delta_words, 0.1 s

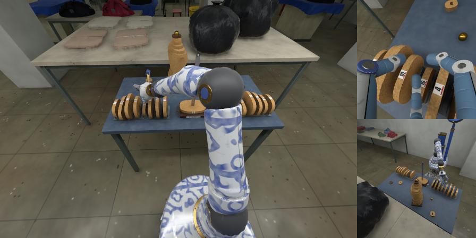R -208 483 633, -51 56 65, 76 65 3, 39, tips 0 -28 147, 24 13 146, -24 14 146. Base. Head -7 49. Camera 644, 0 75 66, 100 0 0

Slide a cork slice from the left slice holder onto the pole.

R left 28 up 2 near 16 tipnear 4 ccw 5 tipright 12 close 1t500500500i500500500m500500500 B500500500 E500500
